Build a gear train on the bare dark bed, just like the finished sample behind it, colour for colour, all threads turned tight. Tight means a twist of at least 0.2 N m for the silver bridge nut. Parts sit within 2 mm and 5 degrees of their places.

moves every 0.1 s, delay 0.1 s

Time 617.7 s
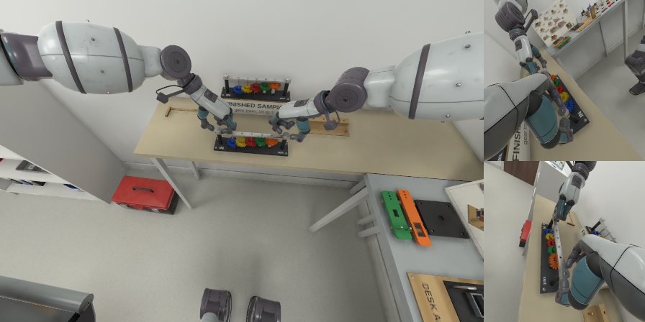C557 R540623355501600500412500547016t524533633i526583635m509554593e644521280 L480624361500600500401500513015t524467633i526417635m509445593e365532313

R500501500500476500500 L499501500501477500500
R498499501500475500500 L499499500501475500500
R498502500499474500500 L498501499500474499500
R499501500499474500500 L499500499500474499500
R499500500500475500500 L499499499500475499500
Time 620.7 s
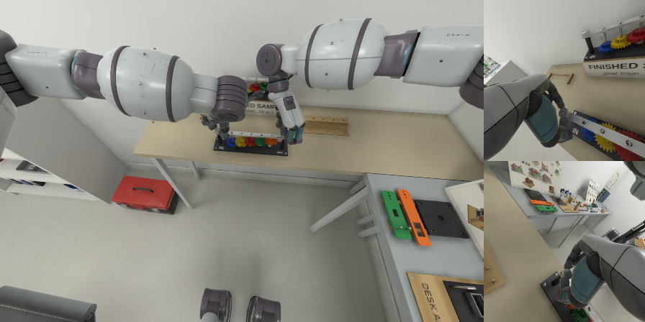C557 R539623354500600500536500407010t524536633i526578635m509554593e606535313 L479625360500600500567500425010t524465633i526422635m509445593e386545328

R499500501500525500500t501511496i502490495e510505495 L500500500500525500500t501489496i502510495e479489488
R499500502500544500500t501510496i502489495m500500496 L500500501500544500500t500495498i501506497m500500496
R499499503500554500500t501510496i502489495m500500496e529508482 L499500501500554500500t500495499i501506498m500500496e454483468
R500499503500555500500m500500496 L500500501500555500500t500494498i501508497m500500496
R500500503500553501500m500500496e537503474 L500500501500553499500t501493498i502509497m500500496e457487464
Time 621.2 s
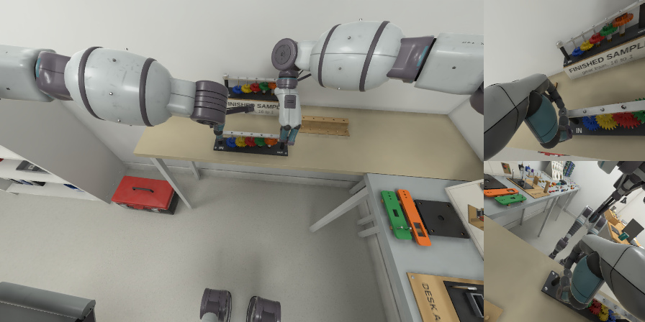C557 R539623354501600500476501403007t525539632i527578635m509554587e617539306 L479625360498600499510499401007t524462632i526423635m509446587e369538317

R500500503500551501500i502488494m500500496 L500500501500551498500t501491497i502511496m500500496
R500499504500546501500m500500496e535499472 L500500501500545498500t501490496i502512494m500500496e476485476
R501499504501539501500e530497475 L501501500500539498500t501489496i502514494m500500496
R501499504501535501500m500501497e527495476 L501501500499535499500m500499497
R501499503501533501500e524495477 L500501500499532499500m500499498
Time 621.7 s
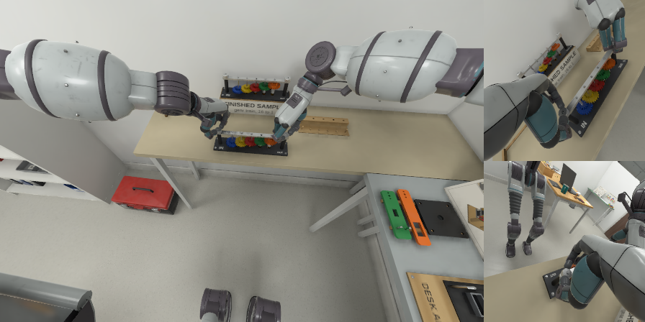C557 R539623355501600500410501456007t526538632i527578635m509554581e633538293 L479624361498600500430499428006t523461632i526423636m509446580e359530307

R501499503500529501500 L501501500499528499500t502490496i503514493m500498498e503477502
R501499503500525501500 L501501500500525499500m500499499
R501498503501524501500 L500501500500524500500
R501498503501524501500e513489485 L500501500499523500500e504503505
R501498503501525501500 L500501501499524500500
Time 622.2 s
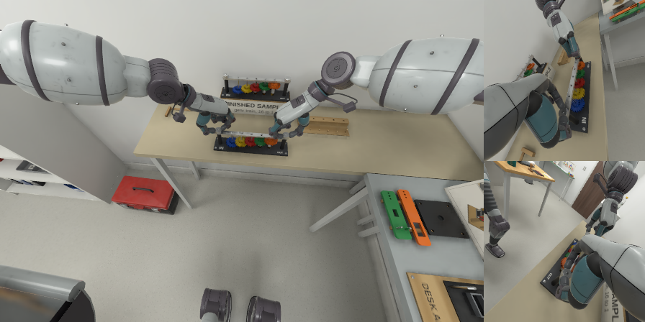C557 R539624355501600499400501497008t526538632i527577635m509555579e641534284 L480625361499600501407499463007t524461632i527423636m509444579e361524309

R502498503500527501500e509480488 L500502500499526500500
R502499503500528500500 L500502500500528500500
R502498503501528500500 L501501500500528500500
R502498503501526500500 L501501500499526500500
R502498503500524500500 L500502500499524500500
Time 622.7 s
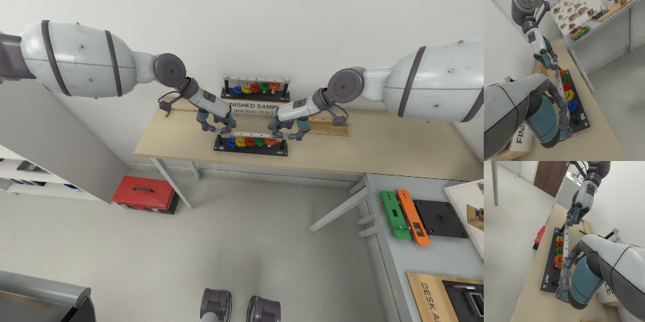C557 R540624355501600500412501547008t526538632i527577634m509555579e643522281 L480625361500600501401500514007t524461632i527423636m509444579e365533313

R502498502500522500500e499484498 L500502500499522500500e507508507
R502498501500522500500 L500502500500521501500
R502499501500522501500 L501502500500522501500
R502499501500525500500 L500502500500525501500e518505515
R502499501500529500500e507522495 L500502499500529501500
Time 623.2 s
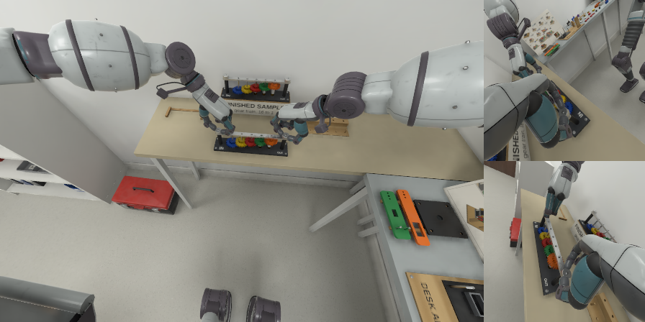C557 R540624355500600499434501575008t526538632i527577635m509555579e645522279 L481625361501600500412501548007t524461632i527423635m509444579e372537319

R502499501500533499500 L500502499500532502500
R503499501501536499500e498520505 L500502499500536502500e532502522
R503499500501542499500 L500502499500543502500
R503499500500548499500e481516524 L500502499500549502500e543499525
R502500500500553499500t499513495i502486494m500501499e470513534 L499502498500552502500e543496524
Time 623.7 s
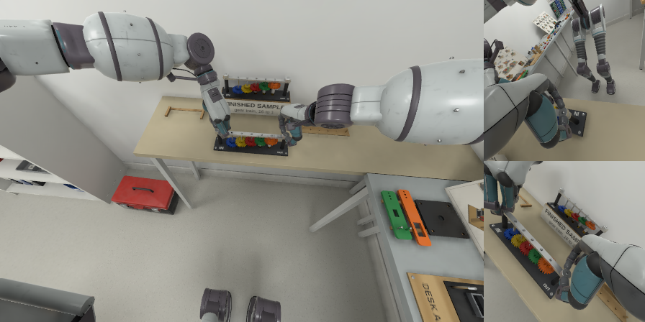C557 R540623355499600499503501600008t526538633i527577634m509555579e642533284 L481624360501600501469500595007t524462632i527423635m509444579e388537329

R501499500500555499500 L499502498500554502500
R501499499500556499500e459516539 L499502499500556502500e539493517
R500499499499551498500 L499502499501551502500
R500499499499531498500 L499502500501531502500
R500500499499512498500 L499502500501512502500
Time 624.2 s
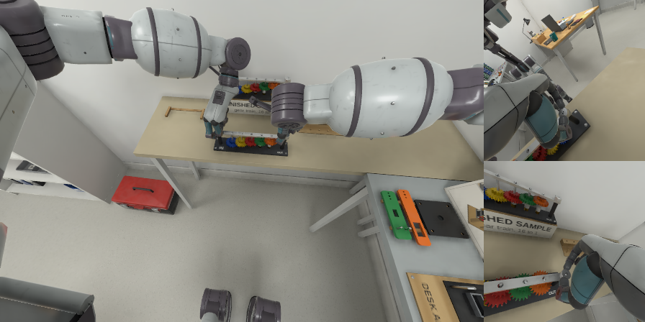C557 R541623354499600501576501565009t525537633i527575635m509556578e625541300 L481625359502600500549499587008t524462632i527424635m509444579e404535336

hold
hold
R501500500499498500500t500511496i501491496 L500502501500498501500t502492498i501509496
R501500500499497500500t500503499i500497499 L500502501500497501500t500498499i500503499
R501500500499496501500t500499500i500501500 L500502501501496500500t500501500i500499500
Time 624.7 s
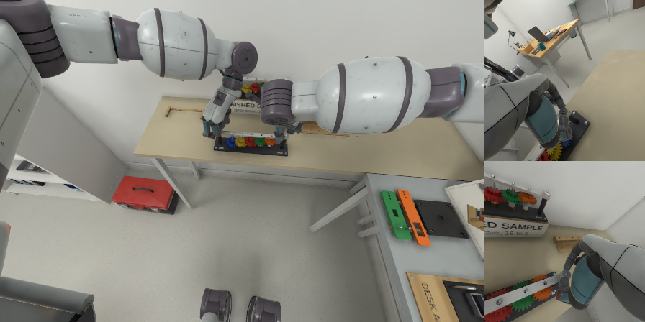C557 R541623354500600500578500563009t525536633i527575636m509556578e624541301 L481625359500600499551501586008t524462632i527424635m509444579e405535337

R501500500500492501500e507493495 L500502501501492500500e496498499
R501501500500475501500t500499500i500501500 L500501502501474500500t500501500i500499500
R502501501499456500500i500501499e533483471 L500501502500456500500t500501500i500499500e474506490
R502500501499445501500t500497500i500504500e541482461 L499501503500445500500t500504501i500497500e464507484
R501500501500443501500t498496499i499506500m500499505e541483458 L499500503500444499500t501505501i500496500e459504480
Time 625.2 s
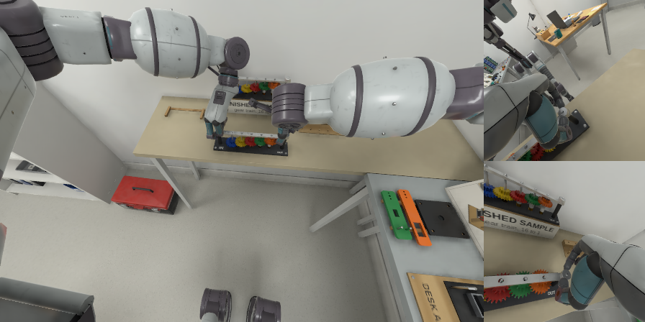C557 R541623355501600499545500590013t526534634i527577635m509556578e635534291 L481625359500600500511500599011t524464632i527421635m509444579e396536333

R501501500500445502500t498496499m500500507 L499500503500446499500t501504500
R500500501500448503500t499499499m500500507e527484467 L499499503500448499500t500501500i499498500m500501506e456501475
R500500500500455503500t500502500m500500508 L498500502500454498500t500498500i499499500m500500507
R499498501501462503500t500503500m500499506e508479488 L498498502501462498500m500500507e464497476
R498499500500467502500m500499506 L499499501501467498500t500499500m500500507
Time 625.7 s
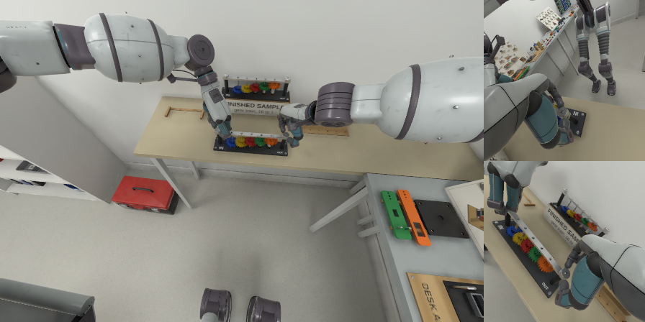C557 R541623355502600500459501591017t524531633i526583636m509555588e645526279 L481625361499600500430499572016t524467633i526417635m509445584e377537323

R499499501500469502500 L499499501500469498500m500501506e475495481
R499500501500473502500t500501500e487465509 L499500501500473498500m500501506e485495488
R500499502500478501500 L499499501501477499500
R500500502500480501500e496495505 L499499500501479499500
R499499502500480501500e506520498 L499498500501479499500
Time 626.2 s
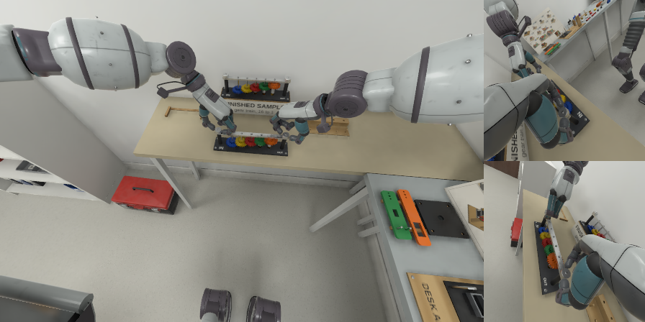C557 R540623355501600500422501562015t524533633i526583636m509554593e641514281 L480625361499600500405499532015t524467633i526417635m509446593e368533315

R500501501499480501500e511535495 L500499501500479499500
R500501500499479500500e509542496 L500501500500479499500
R500500501500477500500 L499498501501477499500
R499500500500476500500 L499499500501475499500
R498502499499475500500 L499501499500475500500
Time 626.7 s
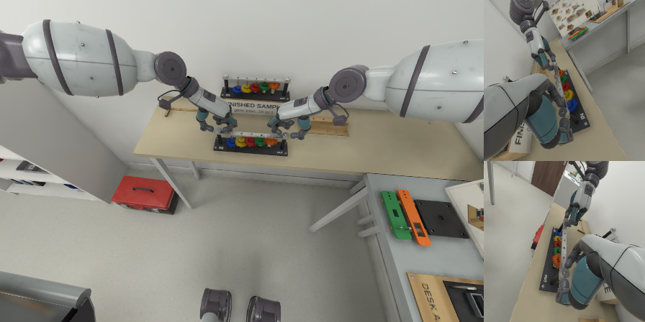C557 R540623356500600500404500528015t524533633i526583636m509554593e644532281 L480625361500600500400499493015t524467633i526417635m509446593e362529310

R499500500500475500500 L499500499500475500500
R500501501500475500500e489513513 L499500499501475499500e494494494
R500501501500475500500 L499500499501475499500
R498500501499475500500 L499499499500476500500
R499500500499475499500e483506518 L499499500500476500500
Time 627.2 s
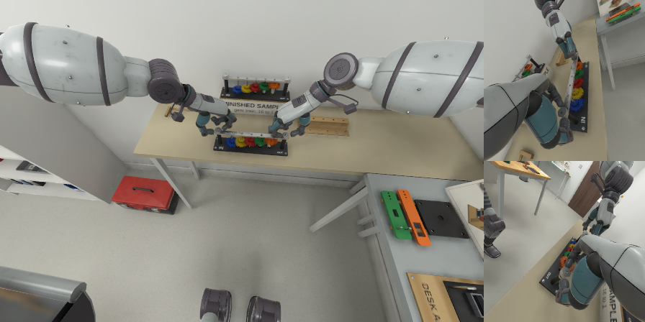C557 R539623355500600501401500483015t524533633i526583636m509554593e639539287 L479625361500600499413500450015t524467633i526417635m509446593e359526307

R499501500500473499500 L499501499501472500500
R499501500500469499500e476502523 L499501499501468500500
R499501500500465499500 L499500499501465500500
R499500500500461499500e468500528 L500500500501461500500e513514514
R500502499500455498500 L500501499500455500500
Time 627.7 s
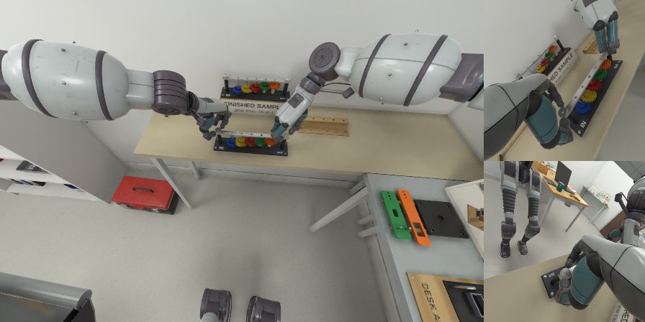C557 R539623355499600501430499429015t524533633i526583636m509554593e627542298 L479625360501600499459500409015t524467633i526417635m509446593e360535309

R500501500500450498500e460495531 L500500499500450501500e533512530
R500500500500447498500e458485530 L499500498500446501500
R500500499500445498500e460481526 L500500498500445502500e550513539
R501500498501444498500 L500501497499444502500
R501499499501452498500e474488515 L502500498500452503500e547516530
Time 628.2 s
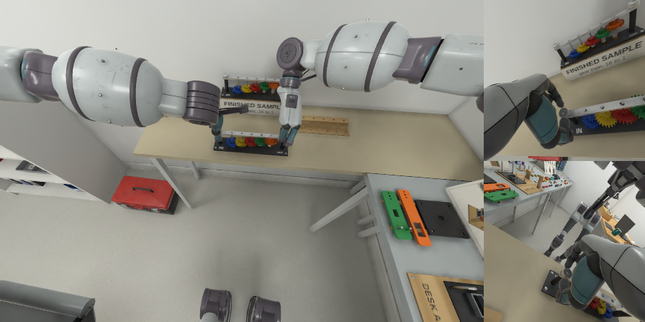C557 R539623354498600500507500400015t524533633i526583636m509554593e610537311 L479625360503600500541499409015t524467633i526417635m509446593e379542324

R501500500501472497500 L502501497499472503500
hold
L500500499499499502500
hold
hold
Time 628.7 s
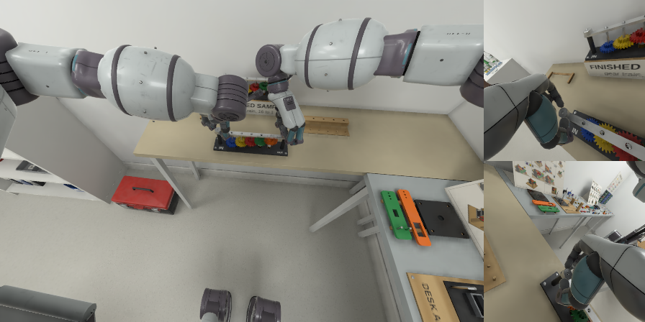C557 R539623354500600500540500408015t524533633i526583636m509554593e606535313 L479625359501600500569500428015t524467633i526417635m509446593e387544328

R500500501500500500500 L500501500
hold
hold
hold
R500500500500501500500t500502500i500497500 L500500500500501500500t500498500i500503500
R500500500500502500500t500505500i500495500 L500500500500502500500t500495500i500505500
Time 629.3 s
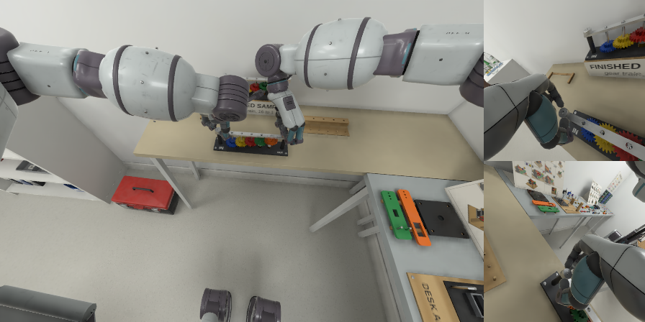C557 R539623354500600500539500408014t524534633i526581636m509554593e606535313 L479625359500600500569500427013t524466633i526419635m509446593e387544328

R500500500500503500500i500495500 L500500500500503500500
R500500500500503500500i501495500 L500500500500503500500i501505500
R500500500500503500500t500498500i500499499 L499500500500503500500t500502500i500501500
R500500501500507500500t501502498i501495497m500500498 L499500500500507500500t501497498i501505498m500500498
R499501501500525500500t501508496i502490495m500499496e510505495 L500500501500525500500t501492496i502509495m500501496e479489488
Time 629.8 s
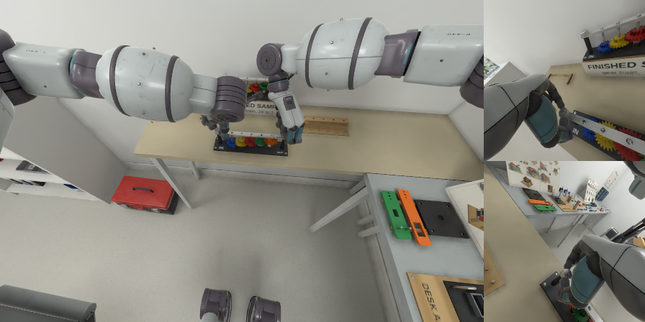C557 R539623354500600500533500406010t524536633i526578635m509554592e607535312 L479625359500600500563500423010t524464633i526422635m509446592e385544327

R499500502500544500500t501510496i502489495 L500500501500544500500t501487495i502512494
R499499503500554500500t501510496i502488494m500500496e529508483 L499500501500554500500t501491496i502510495m500500496e451483466
R499500503500555500500i502487494m500500496e534505478 L500500501500555499500t501490496i502511495m500500496
R500499503500553501500m500500496 L500500501500553499500m500500496
R500499503500551501500m500500496e539502471 L500500500500551499500t501488496i502513494m500500496e465487468
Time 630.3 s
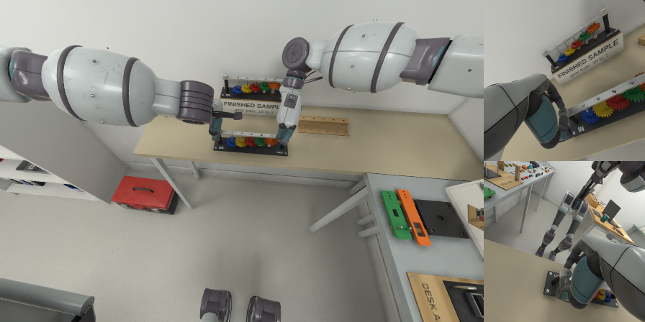C557 R539623355502600500449501414007t526538632i526578635m509554586e621539304 L479625360498600499482499402007t525462632i527423635m509446586e365536313

R501499504500545501500m500500496 L501500500500545498500m500500496
R501499503501539501500m500500496e530496475 L501500500500539498500
R501499503501536501500 L500500500499535499500m500500496e493484492
R501499503501533501500t499509496m500501497 L500500500499532499500
R501498503501528501500 L501501500500528499500e506473504
